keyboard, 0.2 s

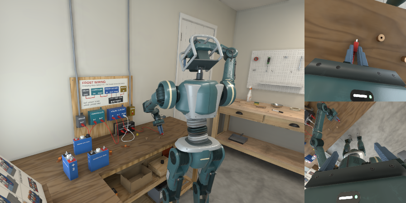R 324 16 1363, 0 100 0, 97 0 26, 110. L 106 635 1445, 30 88 -38, -78 -1 -63, 13. Base. Camera 654, 1 22 97, 100 -3 0

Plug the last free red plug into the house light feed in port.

L> a4 r12 w2 q2 x13
